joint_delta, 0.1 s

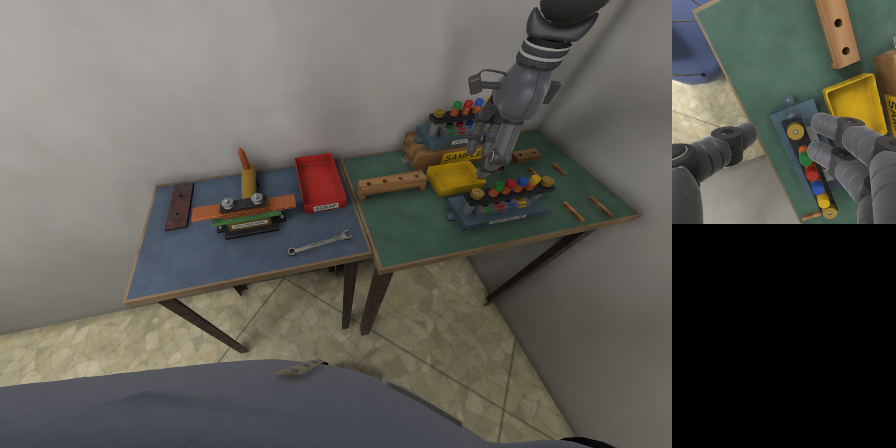R joints 134 36 -118 124 -71 29 171, 615 -163 215, 0 0 -100, 100 4 0, 50, tips 0 -37 176, 15 36 178, -15 35 178. Torso joints 547. Base. Camera 126 15 555, 57 16 -80, 27 -96 0

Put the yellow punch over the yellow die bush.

R501498503498499506501501t500500500i500500500m500500500 B500500500
